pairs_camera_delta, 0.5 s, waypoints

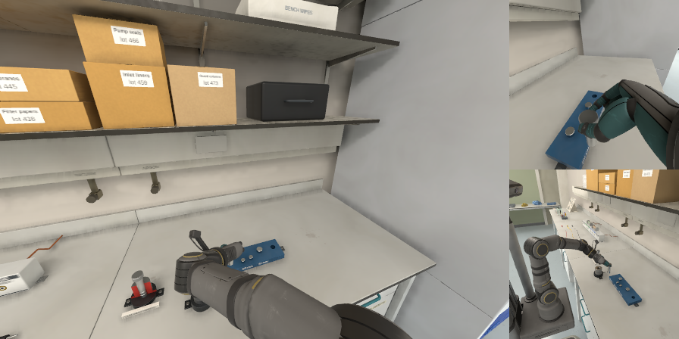R -81 260 561, -25 37 90, 94 -12 31, 13, tips 13 21 104, 13 56 105, 5 38 53. Base. Camera 600, 0 -93 -36

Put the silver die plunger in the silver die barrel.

position x=-82 y=+25 z=-59 rotation rx=-0.2 ry=-3.9 rz=-1.2 grip=-13 thumb thumb_x=+4 thumb_y=+34 thumb_z=-15 index index_x=+6 index_y=-32 index_z=-16 middle middle_x=+0 middle_y=+0 middle_z=+0 | base forward=+0 left=+0 turn_left=+0.0
